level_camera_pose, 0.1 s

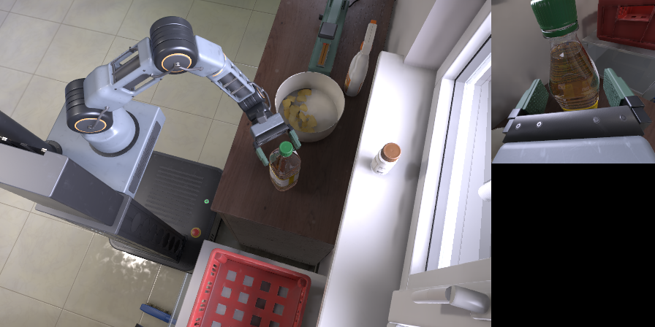R 27 1056 409, 46 17 -87, -88 0 -47, 94. Camera 1237, -7 94 34, 100 7 0
R507764352546517413412500453094

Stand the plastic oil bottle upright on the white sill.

R509768348546517413412500453094
